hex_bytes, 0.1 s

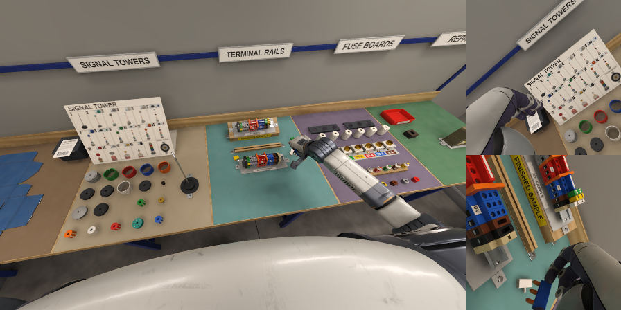R 318 614 453, 35 92 19, -47 -1 88, 19, tips 17 22 106, 17 69 108, 6 44 68, -10 41 60, -21 41 54. L -549 181 177, 0 100 0, 15 0 -99, 96, tips 15 12 123, 21 -106 124, 4 -106 125, -13 -107 122, -28 -104 102. Base. Head -9 54. Camera 703, 0 81 58, 100 0 0

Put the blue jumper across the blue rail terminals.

83182C7D87A2784753D4D800800800800800800800800800800800800800800800800800800800800800000800800800800800800800800800800800800800800800800800800800800
